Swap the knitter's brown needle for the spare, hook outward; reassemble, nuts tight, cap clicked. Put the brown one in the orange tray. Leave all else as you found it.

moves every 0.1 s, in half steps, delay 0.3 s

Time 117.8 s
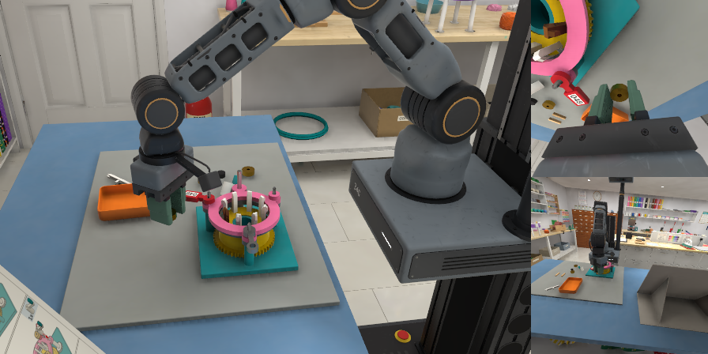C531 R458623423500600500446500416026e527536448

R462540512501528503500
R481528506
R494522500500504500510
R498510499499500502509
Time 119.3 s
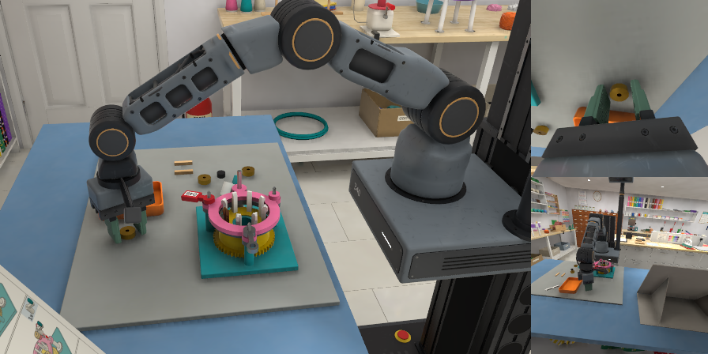C531 R442636429500600500418500442035e516551449

R575430473504518501500
R592442466506522502500
R600454460506524500500
R605458460506524500500
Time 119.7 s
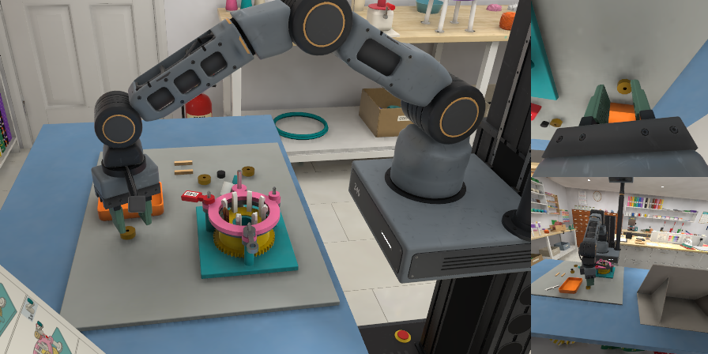C531 R449626426499600501415499447032e525539448

R604462462506524502500
R605462460506524502500
R607466458506524502500
R604476462504524501500
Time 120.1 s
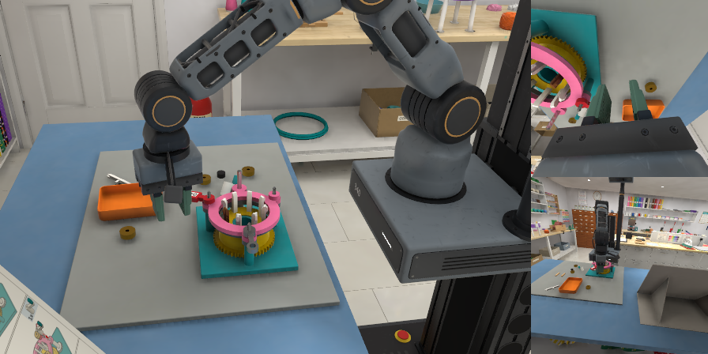C531 R470616418498600505407500462031e541525446

R585500468504520501500
R560522478502516501500
R530528487
R512516496501502498500
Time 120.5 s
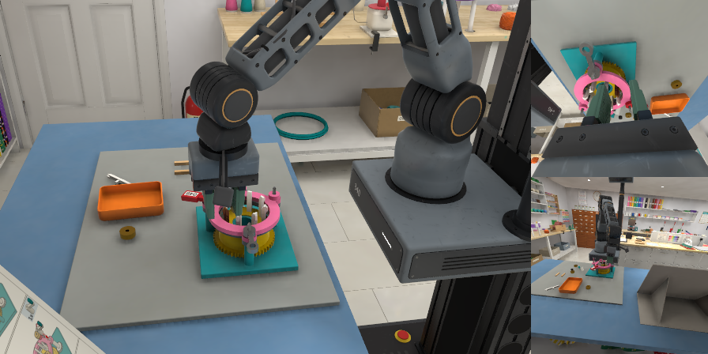C531 R491610410497600509402498479031e554518446

R503506499
R500502500
hold
hold
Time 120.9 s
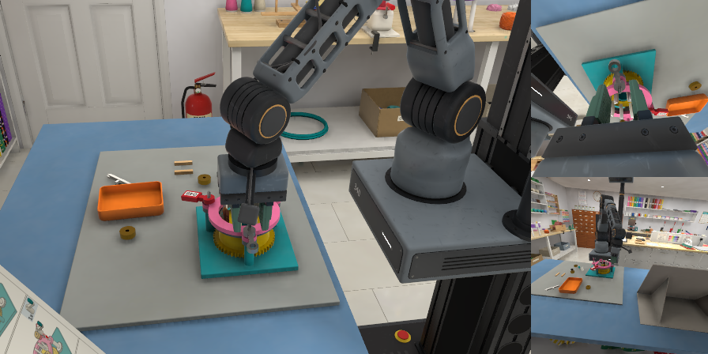C531 R497614408497599510401498484031e555518445

R500512500498500499500
R500524500496502499500
R500528500494502498500
R500522500
